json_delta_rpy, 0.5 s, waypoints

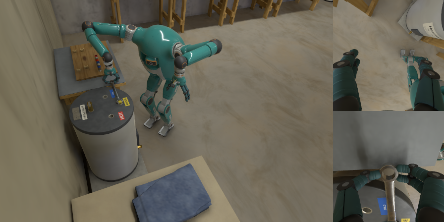R 405 -195 799, 1 0 -100, -82 57 -1, 28, tips 0 -23 130, 12 23 130, -12 23 130. L 425 428 1029, 0 0 -100, 0 -100 0, 126, tips 0 75 145, 12 -74 147, -12 -74 147. Base. Camera 1367 945 2001, -58 -37 -73, -56 83 3

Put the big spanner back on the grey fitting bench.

{"right": {"position": {"x": 5.1, "y": -3.6, "z": 0.3}, "rotation": {"roll": 0.2, "pitch": 0.3, "yaw": 2.5}, "grip": 0.11, "thumb": {"thumb_x": 0.0, "thumb_y": 18.0, "thumb_z": -10.1}, "index": {"index_x": 0.0, "index_y": -10.9, "index_z": -5.0}, "middle": {"middle_x": 0.0, "middle_y": -11.7, "middle_z": -5.0}}, "left": {"position": {"x": -0.8, "y": 0.3, "z": 0.3}}}
